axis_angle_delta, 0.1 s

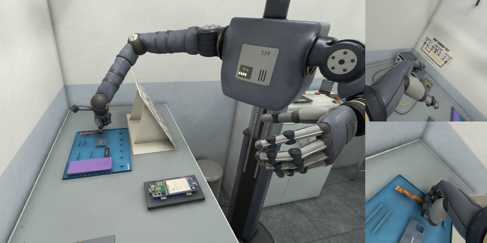R 385 -599 13, 0 0 -100, -45 -89 0, 0, tips 17 36 106, 19 54 108, 7 43 69, -10 41 61, -22 41 55. L 471 201 385, 35 -88 -32, -93 -37 -1, 96, tips 15 12 123, 21 -106 124, 4 -106 125, -13 -107 122, -28 -104 102. Base. Camera 805 311 555, -67 -60 -45, -69 73 5

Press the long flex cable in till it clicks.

right position: 0.0 0.0 1.3; thumb: 0.0 0.2 -0.1; index: 0.0 -0.2 -0.1; middle: 0.0 0.0 0.1; ring: 0.0 0.0 0.0; little: 0.0 0.0 0.0
left position: 0.0 0.0 0.0
base: 0.0 0.0 0.0
